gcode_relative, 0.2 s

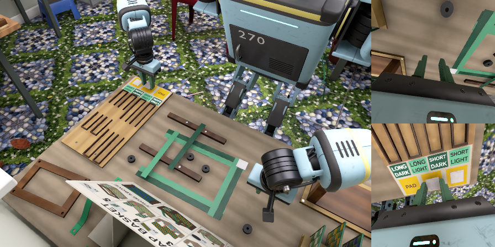R 291 -378 33, 0 0 -100, 1 -100 0, 31. L 500 203 71, -22 0 -98, 1 -100 0, 30. Base. Camera 881 183 758, -53 -34 -78, -54 84 0

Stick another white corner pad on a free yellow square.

T1 G91 G1 X0.0 Y0.0 Z0.0 A0.0 B0.0 C0.0 S28.7
T2 G91 G1 X0.4 Y0.7 Z0.3 A-0.3 B0.3 C-0.1 S30.2
